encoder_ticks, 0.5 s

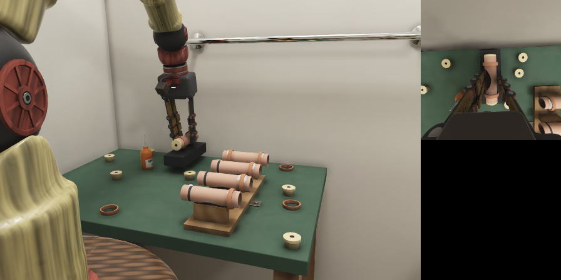R joints 10 32 24 72 -4 41 16, 754 -141 88, 18 -8 -98, -39 -92 1, 32. Torso joints 152. Camera -233 -183 336, 97 -3 -26, -4 -100 -2
2162,2407,2321,2869,2001,2513,2226,32,152

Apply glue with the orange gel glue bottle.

2161,2426,2329,2861,1998,2488,2230,52,152
